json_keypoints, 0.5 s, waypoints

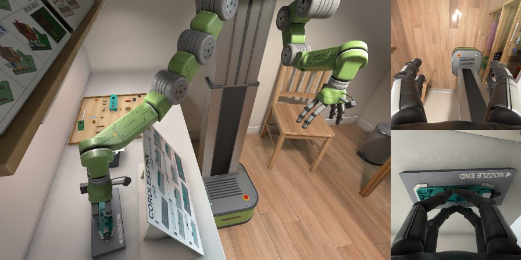R 446 -647 52, 7 -13 -99, 99 13 5, 8, tips 19 -13 146, 18 10 147, -18 7 146, -18 -5 146. L 348 172 252, 0 0 -100, 0 -100 0, 126, tips 18 74 147, 18 -74 147, -18 -74 147, -18 74 147. Base. Camera 895 -472 734, -75 21 -63, 23 97 5
{"right": {"points": [438.2, -631.8, 170.4, 432.7, -649.2, 51.0, 460.1, -645.7, 52.4], "thumb": [18.5, -13.4, 146.4], "index": [18.4, 10.3, 147.0], "middle": [-18.4, 6.5, 146.0], "ring": [-18.4, -5.0, 146.3]}, "left": {"points": [348.1, 171.8, 372.3, 347.9, 98.8, 252.2, 347.9, 244.9, 252.4], "thumb": [18.4, 74.0, 146.6], "index": [18.4, -74.1, 146.5], "middle": [-18.4, -74.1, 146.5], "ring": [-18.4, 74.1, 146.5]}, "base": [0.0, 0.0, 0.000]}

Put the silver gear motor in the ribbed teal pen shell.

{"right": {"points": [437.5, -631.5, 170.3, 430.1, -649.6, 50.8, 462.6, -645.3, 52.7], "thumb": [18.5, -14.4, 146.4], "index": [18.4, 14.3, 146.1], "middle": [-18.4, 14.5, 146.0], "ring": [-18.4, -14.0, 146.3]}, "left": {"points": [348.4, 172.4, 371.9, 348.2, 99.3, 251.9, 348.2, 245.4, 251.8]}, "base": [-0.3, -0.1, 0.000]}
